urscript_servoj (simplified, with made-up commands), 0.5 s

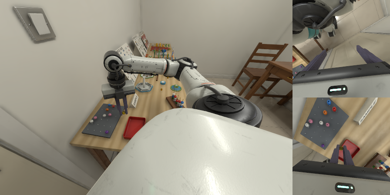R joints 71 68 -62 118 -92 102 89, 390 -319 103, 0 0 -100, -66 -75 0, 16. L joints 21 116 29 136 -35 101 -126, 195 285 290, 0 0 -100, 0 100 0, 128. Torso joints 287. Base. Head -60 39. Camera 113 -74 487, 39 -67 -64, -87 -50 0
right: servoj([1.2351, 1.1908, -1.0748, 2.0577, -1.5971, 1.7847, 1.5501])
right: rq_move(223)
left: servoj([0.3582, 2.0333, 0.5048, 2.3771, -0.6113, 1.7631, -2.1967])
left: rq_move(0)
set_torso([0.287])
set_base([0.000, 0.000, 0.0000])
set_head([-1.0454, 0.6880])

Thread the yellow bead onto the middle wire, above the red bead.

right: servoj([1.1742, 1.6217, -1.0188, 2.1514, -1.4661, 1.6928, 1.2583])
right: rq_move(227)
